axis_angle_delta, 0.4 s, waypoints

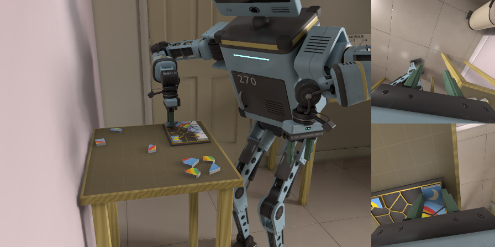R 327 -308 30, 0 0 -100, -49 -87 0, 43. L 340 338 94, 0 0 -100, 91 -41 0, 52. Base. Camera 1185 766 542, -62 -70 -35, -75 66 -1

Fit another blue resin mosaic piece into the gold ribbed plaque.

right position: 0.0 0.0 -0.6; rotation: 0.13 -0.99 0.03 0.1; gripper: 3.8
left position: 0.0 0.0 0.0
base: 0.0 0.0 0.0
